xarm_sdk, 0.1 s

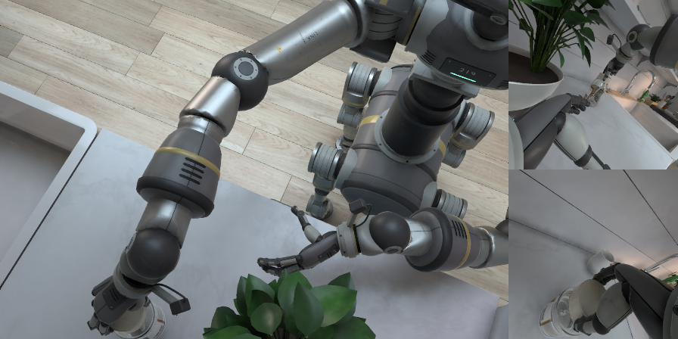R 830 -377 1066, 1 1 -100, 84 -55 0, 57, tips 13 5 104, 19 74 105, 4 75 105, -9 36 47, -18 35 43. L 590 -202 1025, -13 -93 -34, -99 14 0, 81, tips 13 20 98, 18 -98 99, 3 -99 100, -11 -99 97, -23 -96 79. Camera 826 -140 1935, -34 -16 -93, -41 91 0
right.set_servo_cartesian([830.0, -377.1, 1066.3, -180.0, -0.7, 57.0])
right.set_gripper_position(603)
right.move_thumb(13.2, 5.1, 104.5)
right.move_index(19.3, 74.4, 105.3)
right.move_middle(4.5, 75.4, 105.2)
right.move_ring(-8.6, 36.3, 46.8)
right.move_little(-18.4, 35.4, 42.7)
left.set_servo_cartesian([590.4, -202.4, 1024.9, -180.0, -70.1, -98.0])
left.set_gripper_position(850)
left.move_thumb(12.6, 19.7, 98.2)
left.move_index(17.6, -98.3, 99.0)
left.move_middle(3.4, -98.9, 99.9)
left.move_ring(-10.9, -99.5, 96.5)
left.move_little(-23.4, -96.3, 79.4)

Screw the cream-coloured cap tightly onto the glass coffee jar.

right.set_servo_cartesian([829.2, -377.7, 1063.3, -179.9, -0.5, 56.9])
right.set_gripper_position(476)
right.move_thumb(12.7, 4.4, 104.5)
right.move_ring(-8.7, 36.5, 46.4)
right.move_little(-18.1, 35.4, 42.8)
left.set_servo_cartesian([590.7, -202.9, 1025.3, -179.9, -70.1, -98.1])
left.move_thumb(12.6, 19.8, 98.1)
left.move_index(17.5, -98.3, 98.6)
left.move_middle(3.5, -98.9, 99.9)
left.move_little(-23.3, -96.6, 79.5)
